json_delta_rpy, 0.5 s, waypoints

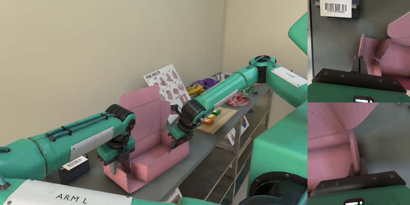R 589 -111 21, 47 2 -88, 5 -100 0, 9. L 561 195 66, 29 1 -96, 6 -100 1, 2. Base. Camera 19 463 501, 73 -60 -33, -65 -76 -4

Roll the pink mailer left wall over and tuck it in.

{"right": {"position": {"x": 2.0, "y": 0.4, "z": -7.8}, "rotation": {"roll": -0.1, "pitch": -2.1, "yaw": -0.4}, "grip": 0.00}, "left": {"position": {"x": 1.9, "y": -27.0, "z": 48.8}, "rotation": {"roll": 5.4, "pitch": 0.4, "yaw": -0.5}, "grip": 0.00}, "base": {"forward": 0.0, "left": 0.2, "turn_left": 0.0}}
